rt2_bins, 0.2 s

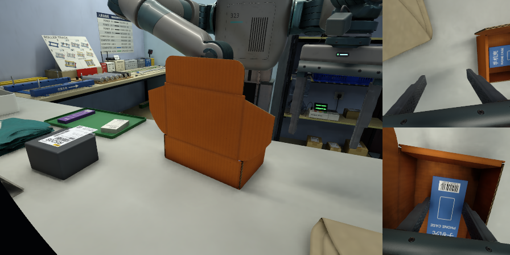R 569 10 22, 0 0 -100, -97 23 0, 73. L 624 257 146, 0 0 -100, -23 -97 0, 96. Base. Camera 1093 171 311, -86 -36 -37, -40 92 2

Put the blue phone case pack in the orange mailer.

0 128 127 127 128 128 128 124 128 128 128 128 128 128 63 128 128 128
